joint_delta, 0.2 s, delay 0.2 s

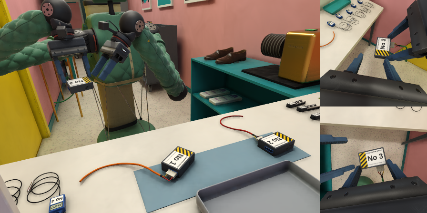R joints 79 65 -58 120 -95 101 -135, 689 -360 167, 26 3 -97, 12 -99 0, 74. L joints 58 -7 -37 97 58 -96 168, 731 -292 171, 8 -70 -71, -99 -12 1, 60. Torso joints 430. Camera 1402 -429 343, -80 43 -42, 50 86 -5

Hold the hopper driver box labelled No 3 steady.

R500500500500500500500490
